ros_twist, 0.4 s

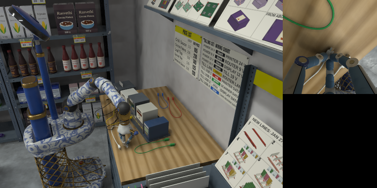R 302 -491 877, -1 0 -100, -100 7 1, 5, tips 0 -15 147, 7 4 147, -7 4 147. Base. Camera -64 -1529 1790, 37 80 -46, 90 -43 -2

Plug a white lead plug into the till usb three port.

twist: {linear: {x: 0.019, y: 0.000, z: 0.001}, angular: {x: 0.04, y: 0.52, z: 0.00}}
gripper: {position: 0.000}
thumb: {thumb_x: 0.000, thumb_y: 0.007, thumb_z: 0.001}
index: {index_x: -0.002, index_y: -0.003, index_z: -0.001}
middle: {middle_x: 0.003, middle_y: 0.000, middle_z: 0.001}
cmd_vel: {linear: {x: 0.000, y: 0.000}, angular: {z: 0.000}}
